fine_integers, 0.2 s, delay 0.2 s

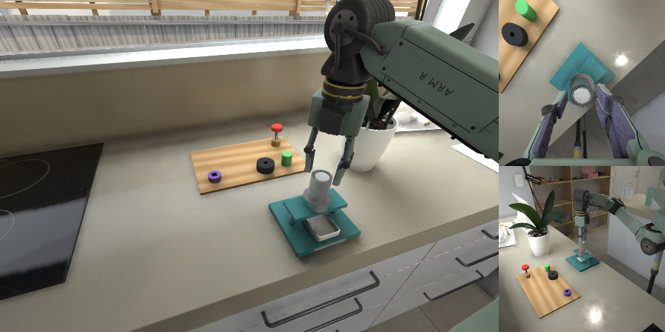R 643 -16 164, 0 0 -100, -23 -97 0, 48. Base. Head 16 37. Camera 239 24 455, 77 22 -61, 27 -96 0
64296,-1648,16413,-31195,3668,-6,4792,0,0,0,2780,6506

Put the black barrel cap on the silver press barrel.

64342,-1634,18014,-31219,3670,-94,7612,0,-18,0,2769,6502
